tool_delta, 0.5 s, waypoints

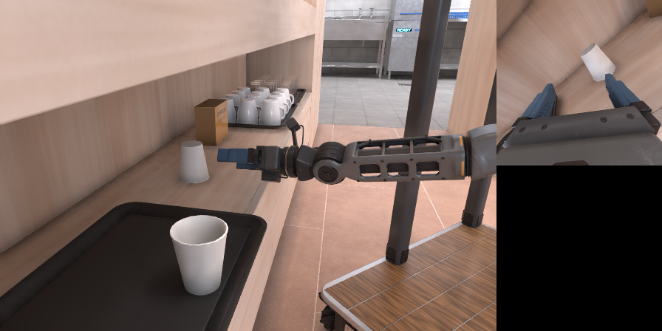R -37 287 796, -92 9 37, 37 47 80, 94. Camera 370, 0 35 94, 100 1 0

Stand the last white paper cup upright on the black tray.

R516543562496499444500
